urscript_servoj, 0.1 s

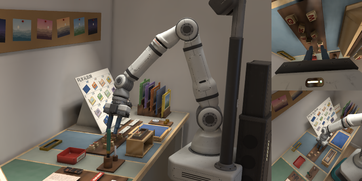R joints -23 12 127 42 39 -103, 416 251 68, -2 44 -90, -100 -6 0, 27. Torso joints 372. Camera -505 1648 581, 49 -85 -19, -86 -51 4
servoj([-0.3988, 0.2173, 2.2175, 0.7245, 0.6765, -1.7996])
rq_move(193)
set_torso([0.372])

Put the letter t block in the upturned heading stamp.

servoj([-0.3997, 0.2266, 2.2085, 0.7240, 0.6758, -1.7985])
